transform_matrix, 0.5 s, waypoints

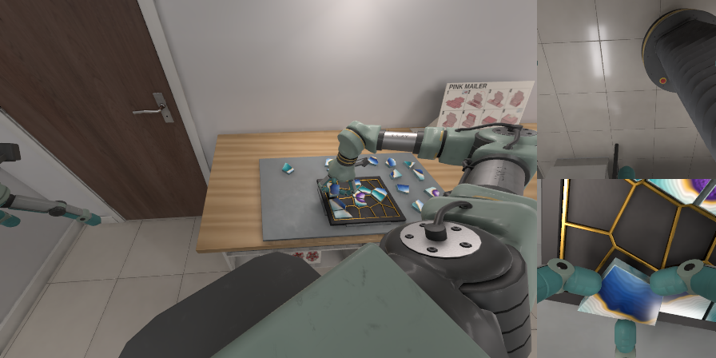R 351 -486 48, 0 0 -100, -73 68 0, 42, tips 0 -29 133, 25 13 132, -25 14 132. L 395 220 316, 0 0 -100, 0 -100 0, 142, tips 0 82 147, 71 -41 147, -71 -41 147. Base. Head -31 48. Camera 93 -42 611, 57 -34 -75, -51 -86 0
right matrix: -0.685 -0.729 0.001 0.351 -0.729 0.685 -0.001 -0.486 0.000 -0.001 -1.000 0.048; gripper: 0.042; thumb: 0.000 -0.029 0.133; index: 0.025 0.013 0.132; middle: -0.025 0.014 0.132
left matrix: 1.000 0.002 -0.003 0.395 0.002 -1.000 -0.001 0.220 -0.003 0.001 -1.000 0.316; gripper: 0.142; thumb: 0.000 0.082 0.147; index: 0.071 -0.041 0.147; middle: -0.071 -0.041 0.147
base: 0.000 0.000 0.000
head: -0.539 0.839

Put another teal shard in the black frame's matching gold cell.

right matrix: -0.677 -0.736 0.000 0.351 -0.736 0.677 -0.003 -0.486 0.002 -0.002 -1.000 0.031; gripper: 0.027; thumb: 0.000 -0.026 0.131; index: 0.016 0.011 0.128; middle: -0.016 0.010 0.128
head: -0.537 0.838
